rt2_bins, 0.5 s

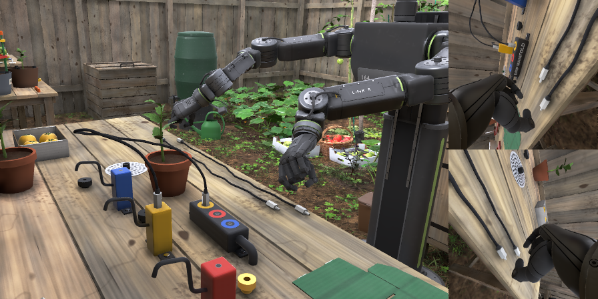R 705 -327 53, 0 -55 -83, 100 0 1, 14, tips 14 20 91, 14 58 92, 5 36 62, -8 33 55, -18 33 50. L 706 263 54, 0 56 -83, -100 0 0, 14, tips 14 -21 91, 14 -58 92, 5 -36 63, -8 -34 55, -18 -33 50. Base. Camera 1261 815 391, -51 -80 -31, -84 54 2

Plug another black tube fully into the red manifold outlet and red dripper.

0 128 127 91 128 129 127 209 128 128 128 128 128 128 128 128 128 128 128 128 128 128 128 128 129 91 128 128 126 211 128 128 128 128 128 128 128 128 128 128 128 128 128 128 128 128 128 128
